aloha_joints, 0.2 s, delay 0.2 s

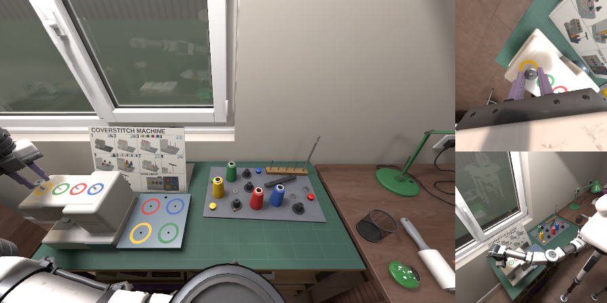R joints -85 100 85 48 85 101 162, 568 584 256, 0 -1 -100, 81 -59 1, 26. Torso joints 621. Base. Head 0 42. Camera 254 0 659, 74 0 -67, 0 -100 0
[-1.490, 1.753, 1.482, 0.842, 1.481, 1.764, 2.830, 0.24, 0.621, 0.000, 0.000, 0.000, 0.001, 0.732]

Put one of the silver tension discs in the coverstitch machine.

[-1.515, 1.723, 1.491, 0.881, 1.491, 1.735, 2.820, 0.19, 0.621, 0.000, 0.000, 0.000, 0.001, 0.732]
